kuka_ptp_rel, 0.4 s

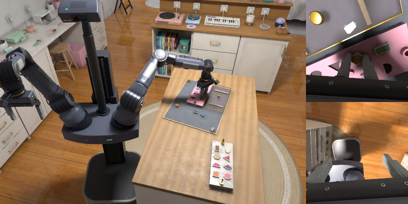R joints -12 11 14 67 -22 111 20, 395 -203 1285, 0 0 -100, 0 -100 0, 110. L joints -24 -60 -89 69 -65 81 -51, -180 679 925, 0 0 -100, 55 -83 0, 24. Torso joints 530. Base. Camera 1144 317 1983, -76 1 -65, 2 100 -1

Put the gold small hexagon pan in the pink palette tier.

L: PTP_REL {A1 -0.01, A2 0.01, A3 -0.04, A4 0.14, A5 -0.03, A6 -0.08, A7 0.13}
L: GRIP(39.0)
